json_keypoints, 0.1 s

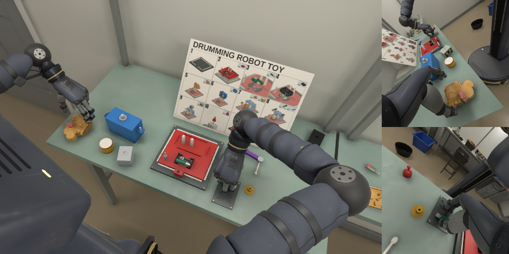R 415 -278 822, 0 -1 -100, -99 11 0, 9, tips 15 35 124, 24 59 125, 6 59 125, -9 39 59, -21 39 54. L 490 292 873, -13 3 -99, 11 99 1, 83, tips 15 2 124, 23 -96 126, 7 -96 125, -10 -40 66, -21 -39 60. Base. Camera 36 -214 1591, 59 12 -80, 27 -96 5
{"right": {"points": [414.4, -277.6, 941.6, 429.3, -279.9, 821.6, 400.0, -276.7, 821.5], "thumb": [15.5, 34.8, 124.3], "index": [23.5, 59.3, 125.3], "middle": [6.3, 59.2, 125.3], "ring": [-9.4, 39.5, 59.2], "little": [-20.9, 39.3, 53.7]}, "left": {"points": [505.3, 288.9, 992.2, 495.2, 343.6, 874.0, 483.9, 240.9, 872.6], "thumb": [14.7, 2.4, 124.1], "index": [23.3, -95.7, 125.5], "middle": [6.6, -96.2, 125.3], "ring": [-9.9, -40.0, 66.0], "little": [-21.0, -39.2, 59.9]}, "base": [0.0, 0.0, 0.000]}

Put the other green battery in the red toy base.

{"right": {"points": [416.0, -269.8, 969.6, 426.2, -272.2, 849.7, 406.5, -268.6, 849.6], "thumb": [16.6, 46.1, 121.0], "index": [22.5, 53.3, 123.3], "middle": [5.6, 54.6, 123.6], "ring": [-9.5, 40.1, 57.9], "little": [-20.6, 39.7, 53.1]}, "left": {"points": [505.3, 289.0, 992.4, 495.1, 343.7, 874.1, 483.8, 240.9, 872.8], "thumb": [14.8, 2.4, 124.1], "index": [23.3, -95.9, 125.5], "middle": [6.3, -96.5, 125.2], "ring": [-9.9, -40.0, 66.1], "little": [-20.7, -39.2, 59.9]}, "base": [-0.1, 0.0, 0.000]}
